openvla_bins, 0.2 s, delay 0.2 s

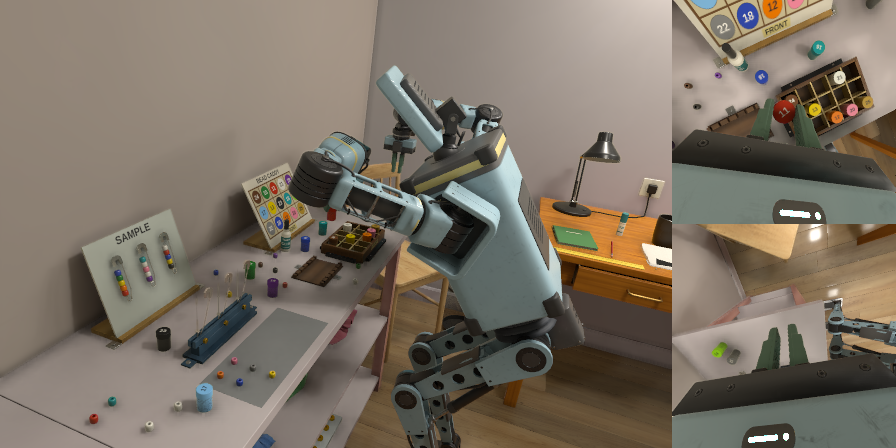R 230 -207 1862, -9 92 39, 92 23 -33, 13. L -11 -53 1478, -29 67 68, 86 -12 49, 28. Base. Camera 677, 8 -92 -38

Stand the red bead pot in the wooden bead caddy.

128 128 128 128 128 128 30 138 137 161 127 142 133 52 128 128 128
